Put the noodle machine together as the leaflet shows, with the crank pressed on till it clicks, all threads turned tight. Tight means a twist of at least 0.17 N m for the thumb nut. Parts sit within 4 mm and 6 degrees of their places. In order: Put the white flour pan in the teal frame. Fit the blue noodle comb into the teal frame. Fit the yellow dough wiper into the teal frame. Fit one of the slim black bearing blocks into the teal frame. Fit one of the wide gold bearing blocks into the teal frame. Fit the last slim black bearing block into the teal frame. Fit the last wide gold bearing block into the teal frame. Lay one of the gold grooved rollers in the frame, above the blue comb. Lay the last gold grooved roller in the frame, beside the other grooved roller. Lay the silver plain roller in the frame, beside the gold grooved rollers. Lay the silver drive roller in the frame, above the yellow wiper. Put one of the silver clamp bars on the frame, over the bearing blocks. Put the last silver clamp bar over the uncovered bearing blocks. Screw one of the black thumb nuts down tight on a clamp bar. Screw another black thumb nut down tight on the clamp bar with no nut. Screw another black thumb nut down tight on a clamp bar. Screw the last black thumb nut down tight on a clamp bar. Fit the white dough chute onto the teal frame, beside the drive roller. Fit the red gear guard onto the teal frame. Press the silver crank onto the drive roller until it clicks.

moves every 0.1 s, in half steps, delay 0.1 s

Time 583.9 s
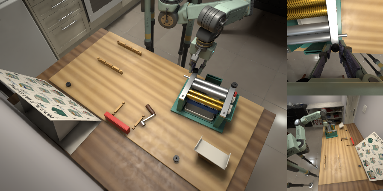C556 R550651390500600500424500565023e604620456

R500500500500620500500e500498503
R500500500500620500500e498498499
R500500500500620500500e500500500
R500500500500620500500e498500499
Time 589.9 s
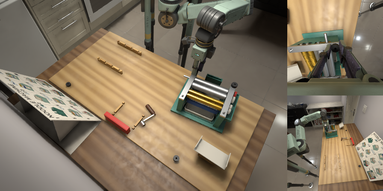C556 R549652390500600500566500575023e604620456

R500500500500618500500e500500500
R500500500500618500500e500500500
R500500500500622500500e502514491
R500500500500614500500
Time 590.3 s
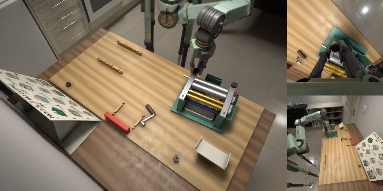C556 R549652391500600500600500495023e604620456

R500500500500572500500
R500500500500526500500
hold
hold
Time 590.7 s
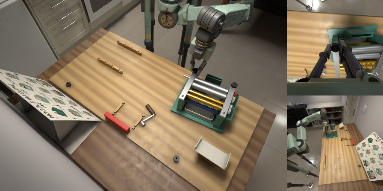C556 R549652391500600500583500444023e605625453

R500500500500450500510
R500500500500400500507e492456522
R500500500500380500500
R500500500500380500500
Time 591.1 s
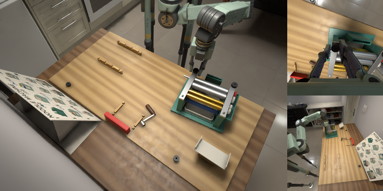C556 R549652391500600500597500477030e604620456

R501500498500382500500e492466519
R501500498500380500500e495484509
R500500500500382500500e500496503
R502500501500382500500e503506497
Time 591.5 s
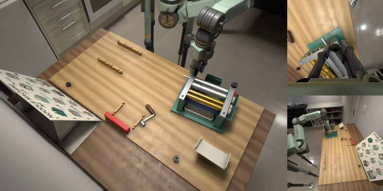C556 R549652390500600500585500553030e603613460

R502500501500378500500e503506497
R500500500500382500500e500498503
R500500500498380499500e500498503
R500500500498380499500e500498503
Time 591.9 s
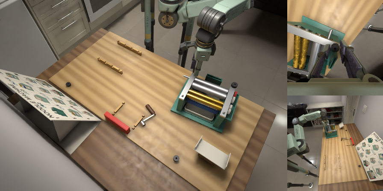C556 R550652390500600501501499600030e603613459

R500500500500380500500e500498503
R500500500500382500500e503506500
R500500500500378500500e503506500
R500500500500380500500e500498503
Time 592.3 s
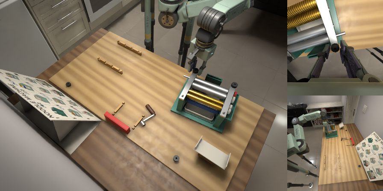C556 R550652391500600501430500571030e603613460

R500500500500380500500e502502501
R499500502500378500500e503506500
R499500502500382500500e501496506
R500500500500380500500e499494504
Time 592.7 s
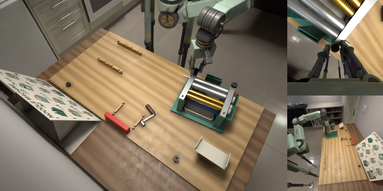C556 R549652391500600500402500478030e603614460

R500500500498380499500e502500501
R500500500498382499500e500498503
R500500500500380500500e500502500
R500500500500398500485e501506496
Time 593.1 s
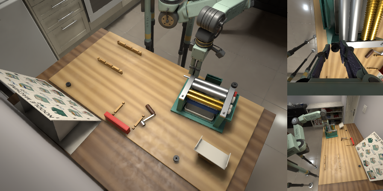C556 R549652391500600500457500410030e603613460

R498500499500478500500
R500500500500568500500e510542475
R500500500500614500500e509542476
R500500500502620501500e505520491
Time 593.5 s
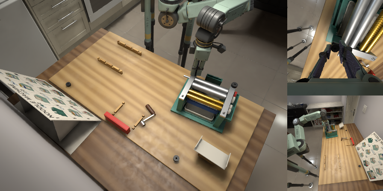C556 R549652391500600500473500404023e604618458

R500500500502618501500e500500500
R500500500500618500500e500502500
R500500500500622500500e500504497
R500500500500620500500e499496502
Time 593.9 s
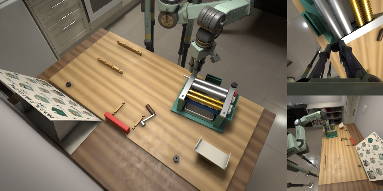C556 R549652391500600500408500461023e604620456

R500500500500618500500e499492504
R500500500500618500500e500500500
R500500500500618500500e500500500
R500500500500620500500e500500500
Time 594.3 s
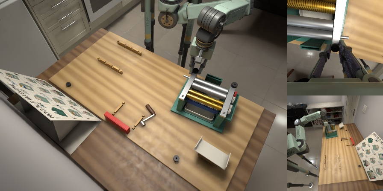C556 R549652391500600500412500548023e604620456

R500500500500622500500e498500496
R500500500500620500500e500498500
R500500500500618500500e498498499
R500500500500620500500e500498503
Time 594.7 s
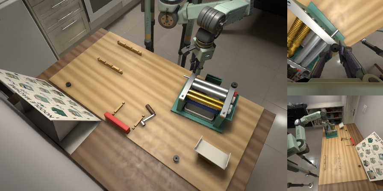C556 R549652390500600500483500599023e604619456

R500500500500620500500e498500499
R500500500500620500500e501506496
R500500500500622500500e500502497
R500500500500620500500e500500500
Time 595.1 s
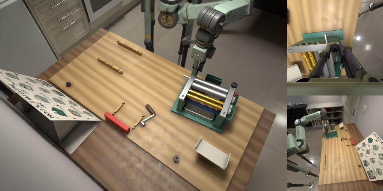C556 R549652390500600500566500575023e604620456

R500500500500620500500e500500500
R500500500500620500500e501508496
R500500500500620500500e501508496
R500500500500612500500
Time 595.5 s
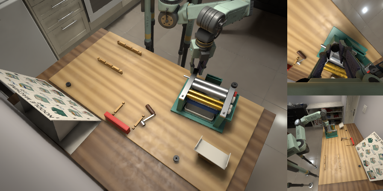C556 R549652391500600500600500495023e604621456

R500500500500572500500
Re500504497
hold
hold
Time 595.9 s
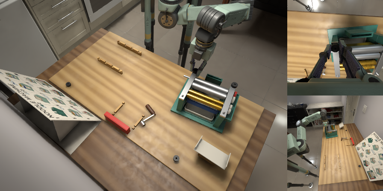C556 R549652391500600500583500444023e605624454

R500500500500450500510
R500500500500400500507
R500500500500382500500e490448528
R500500500500380500500e490454525
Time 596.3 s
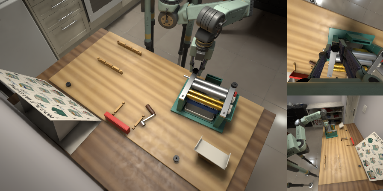C556 R549652391500600500594500467025e604619456

R500500500500382500500e494478513
R501500498500380500500e500500500
R501498498500382500500e500496503
R500500500498382499500e500496503
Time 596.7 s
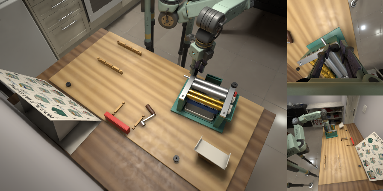C556 R550652390500600501578499563030e603614459

R499500502498382499500e503504500
R500500500499380502500e502504501
R500500500499378502500e500500503
R502500501500382500500e501504498
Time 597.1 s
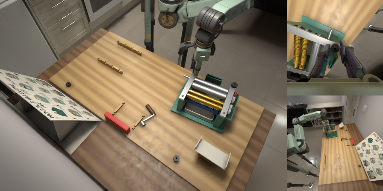C556 R549652390500600500499500600030e603613460

R500500500500380500500e503506497
R500500500500380500500e499498502
R500500500500382500500e500498503
R500500500500380500500e500496503
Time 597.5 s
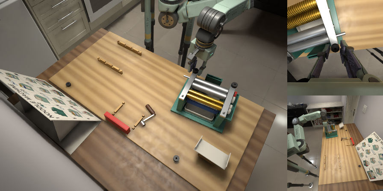C556 R550652390500600500422500563030e603613460

R500500500500380500500e500496503
R499500502500382500500e503506500
R499500502500382500500e501506498
R500500500500380500500e500498503
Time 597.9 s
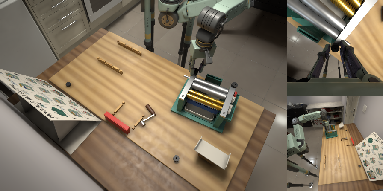C556 R549652391500600500402500478030e603613460

R500500500500380500500e500500500
R500500500500378500500e503506497
R500500500500382500500e500500500
R500500500500398500470e501506496
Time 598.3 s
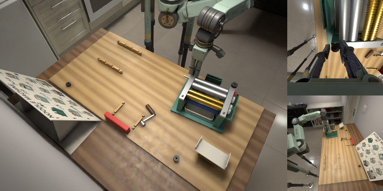C556 R549652391500600500458500409030e603614460

R500500500500480500500
R500500500500570500500
R500500500500612500500e505528484
R500500500500622500500e503518490
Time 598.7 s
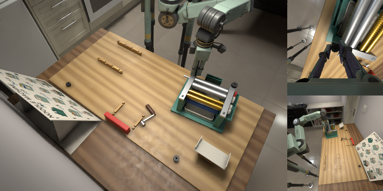C556 R549652391500600500484500401024e604618458

R500500500500622500500e501508496
R500500500500618500500e499494502
R500500500500620500500e500500500
R500500500500618500500e500502497
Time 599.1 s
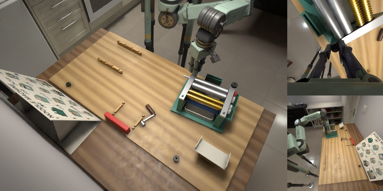C556 R550652391499600500408499462023e604620457

R500500500500622500500e499496502
R500500500500620500500e500502497
R500500500500618500500e498500499
R500500500500622500500e499494502
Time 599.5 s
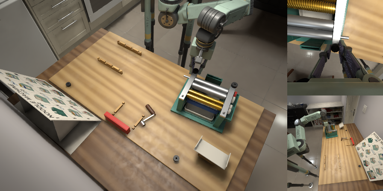C556 R549652390499600500412499547023e604620456

R500500500500620500500e500502497
R500500500500622500500e500500500
R500500500500620500500e499496502
R500500500500622500500e500500500
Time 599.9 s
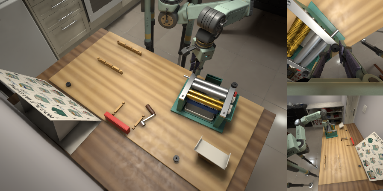C556 R549652390500600500482499598023e604620456

R500500500500622500500e500500500
R500500500500622500500e500500500
R500500500500622500500e500500500
R500500500500618500500e500500500
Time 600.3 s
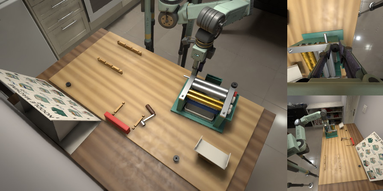C556 R549652390500600500567500575023e604620456

R500500500500618500500e503506500
R500500500500620500500e500500500
R500500500500622500500e502512494
R500500500500612500500
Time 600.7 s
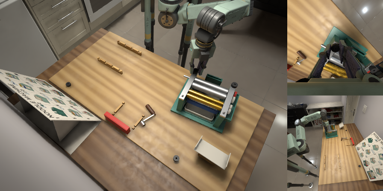C556 R549652391500600500600500495024e604620456

R500500500500572500500
R500500500498530499500
R500500500
R500500500500502500500
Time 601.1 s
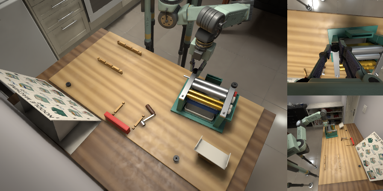C556 R549652391500600500584500445023e605624453

R500500500500492500510
R500500500500452500507
R500500500500406500500e494458523
R500500500500384500500
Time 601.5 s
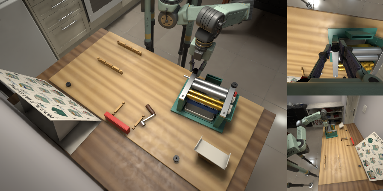C556 R549652391500600500587500450025e605623454

R500500500500380500500
R501500498499380502500e495474516
R501500498499380502500e497486510
R500500500500382500500e499492504
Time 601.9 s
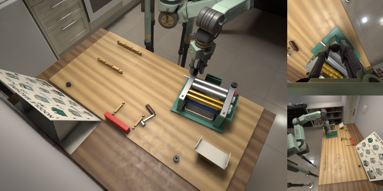C556 R549652390501600500590499544030e603614459

R500500500500394500470e502510494
R500500500500476500500e510534482
R500500500500562500500
R500500500500604500500e505530481
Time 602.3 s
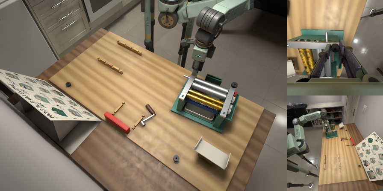C556 R549652390500600500550500587024e604616458

R500500500500614500500e503516493
R500500500500616500500e500498503
R500500500500612500500e501506498
R500500500500614500500e501504498
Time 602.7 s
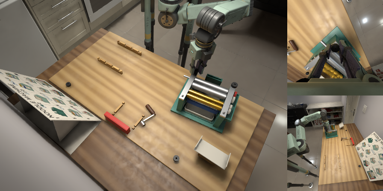C556 R549652391500600500597500525024e604620456

R500500500500608500500e502510494
R500500500500582500500
R500500500500550500500
R500500500500524500500
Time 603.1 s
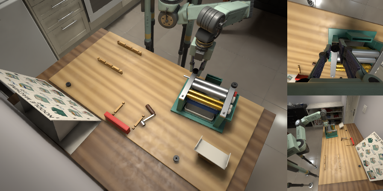C556 R549652391500600500588500453024e605622455

hold
hold
R500500500500502500510
R500500500500502500509
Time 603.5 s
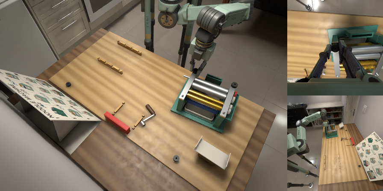C556 R549652391500600500583500445023e605624454

hold
hold
hold
hold
R494476501500496500500
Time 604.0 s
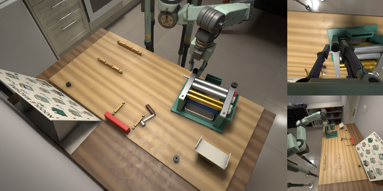C556 R549652391500600500583500444032e605624454

R482456500500490500507
R446460503498476499500
R409480504500458500500e459446474
R387502506500448500500e448442468
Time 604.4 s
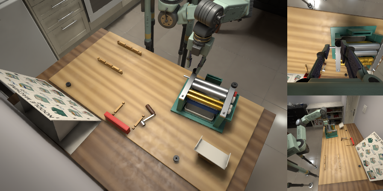C556 R544646391500600499588500452035e602618452

R378514507500444500500e445454460
R378522507500442500500e444482442
R377524506499440502500e441506424
R374526506499440502500e435512421
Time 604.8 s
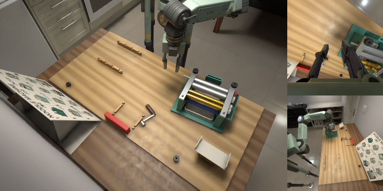C556 R519647392501600500600499491039e590609442

R380526505499442502500e428512426
R377524506500442503500e418518426
R380524505500442503500e414510438
R378526507499442502500e407510443
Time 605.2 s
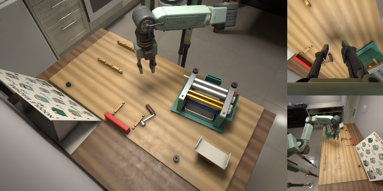C556 R492653393501600500594499535039e573612425

R377524506499442502500e402508449
R374526506499440502500e395518451
R378526507499442502500e395512464
R380526505499442502500e391512473
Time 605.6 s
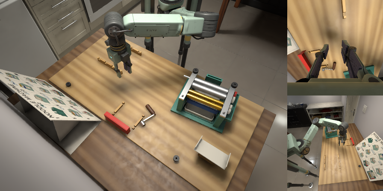C556 R465658395501600501570499571039e551614414

R380522505497442503500e390522477
R378524504497442503500e388520486
R378526504499442502500
R380524505499442502500
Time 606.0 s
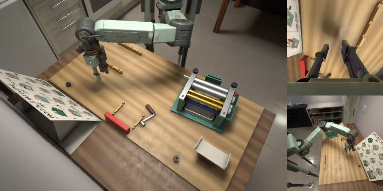C556 R438664396501600500533499594039e526617409

R377524506499442502500
R379524503499444502500
R389524503497448503500
R405520503497454503500
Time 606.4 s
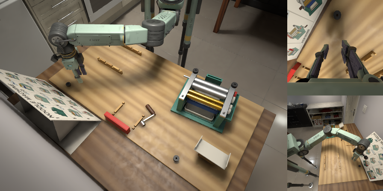C556 R412669398501600501491499600039e499620413

R422518501499462502500
R446518500499474502500
R470516499499484502500
R488510496
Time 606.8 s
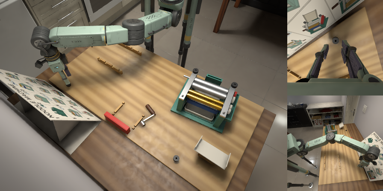C556 R394673399501600501464500593039e481624421

R497504497499498502500
hold
hold
hold
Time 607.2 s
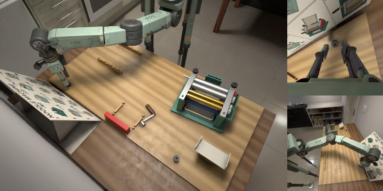C556 R393675399500600500460500592039e479625421

R501522498
R503542500
R503542500
R500528500
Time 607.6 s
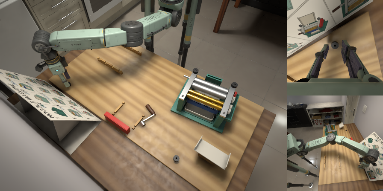C556 R393678399500600500460500592039e480627420

R500514500
hold
hold
R500500500500500500461
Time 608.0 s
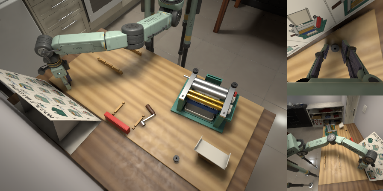C556 R393683399500600500460500592039e481628419

hold
hold
hold
hold
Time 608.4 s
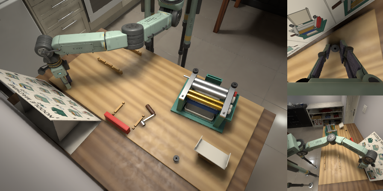C556 R393683399500600500460500592024e481628419

hold
hold
hold
R513480497500492500500
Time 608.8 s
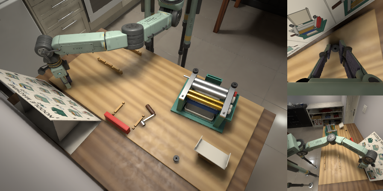C556 R393683399500600500460500592023e481628419

R530462491500482500500
R562458481500464500500
R591466474500446500500
R610468469500434500500
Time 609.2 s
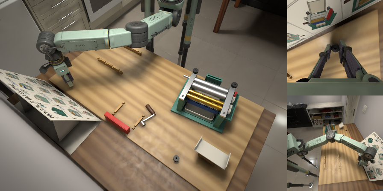C556 R398678397500600500452500588023e488624416

R616468468503430500500e611478471
R619470465503428500500e611486477
R619470465501428498500e608496482
R619468468501430498500e604492492
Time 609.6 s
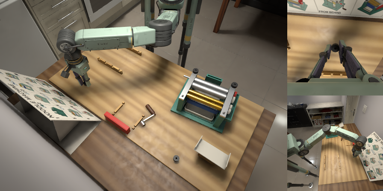C556 R425670389499600499412499548023e513618410

R620470466501428498500e604488502
R619470465501428498500e597498504
R621470465501428498500e596496511
R620470466503428500500e593484522
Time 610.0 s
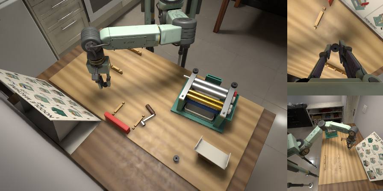C556 R450664382500600499400500497023e536616410

R620468466501428498500e588476531
R617468467501430498500e579494526
R617470467500428500500e577504526
R619470465500428500500e572494532
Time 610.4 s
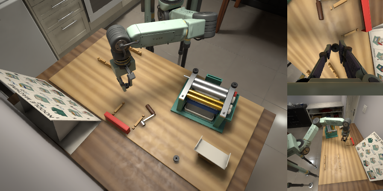C556 R476657375500600500416500446023e555613415

R616470465501430498500
R617468467501430498500
R619470465500430500500
R617472467498430499500
